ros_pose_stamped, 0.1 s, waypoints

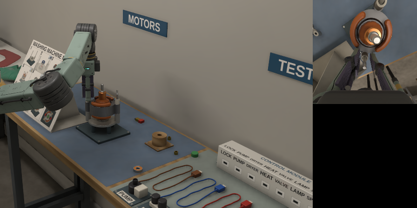R 593 -94 155, 0 0 -100, -51 -86 0, 26. Base. Camera -238 -1481 791, 60 70 -38, 77 -64 4
pose: {position: {x: 0.5929, y: -0.0942, z: 0.1546}, orientation: {x: -0.964, y: 0.266, z: -0.001, w: 0.001}}
gripper: {position: 0.0257}
base: {forward: 0.0000, left: 0.0000, turn_left: 0.000}

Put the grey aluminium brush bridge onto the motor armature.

pose: {position: {x: 0.5934, y: -0.0943, z: 0.1591}, orientation: {x: -0.964, y: 0.267, z: 0.002, w: 0.001}}
